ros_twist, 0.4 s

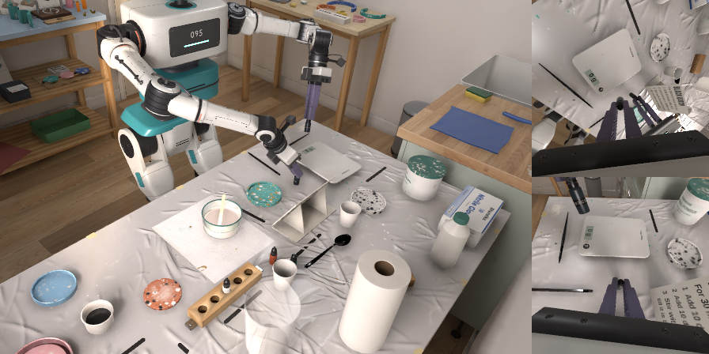R 563 91 53, 9 57 -82, 99 -15 0, 14. L 482 225 186, 25 -35 -90, 86 -34 37, 14. Base. Camera 1276 -854 903, -54 60 -60, 70 71 8

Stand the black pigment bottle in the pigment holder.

right_twist: {linear: {x: 0.000, y: 0.001, z: 0.081}, angular: {x: 0.00, y: 0.00, z: 0.00}}
right_gripper: {position: 0.009}
left_twist: {linear: {x: 0.000, y: 0.000, z: 0.000}, angular: {x: 0.00, y: 0.00, z: 0.00}}
left_gripper: {position: 0.010}
cmd_vel: {linear: {x: 0.000, y: 0.000}, angular: {z: 0.000}}
